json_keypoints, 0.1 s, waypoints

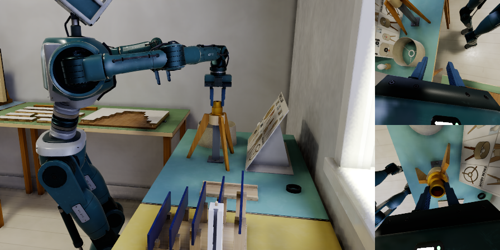R 583 -15 259, 1 0 -100, 97 -25 1, 34. L 409 370 305, 9 -53 -84, -86 39 -34, 48. Base. Camera 171 -1374 553, 20 94 -27, 98 -20 1
{"right": {"points": [582.5, -15.4, 379.1, 557.0, -8.7, 258.9, 609.3, -22.3, 259.3]}, "left": {"points": [397.6, 433.6, 405.8, 379.6, 383.3, 293.2, 437.6, 356.7, 316.2]}, "base": [0.0, 0.0, 0.000]}

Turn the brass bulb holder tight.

{"right": {"points": [582.5, -15.4, 379.2, 551.5, -7.8, 259.0, 614.6, -23.4, 259.3]}, "left": {"points": [398.0, 433.7, 405.9, 379.6, 383.2, 293.4, 437.7, 356.7, 316.2]}, "base": [-0.4, 0.2, 0.000]}
